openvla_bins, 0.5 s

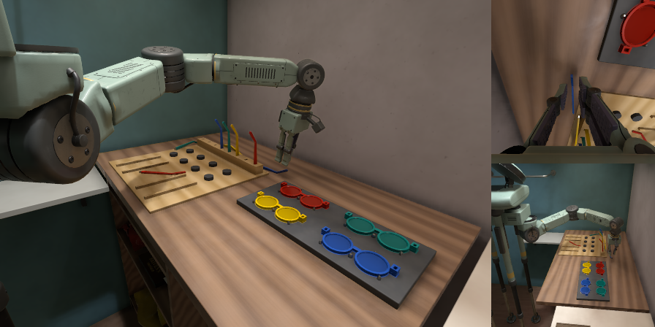R 122 -20 781, -17 86 48, -67 26 -70, 20. Base. Camera 1135, 3 -93 -37

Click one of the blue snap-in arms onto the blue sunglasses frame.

125 153 142 128 123 126 42 128 128 128
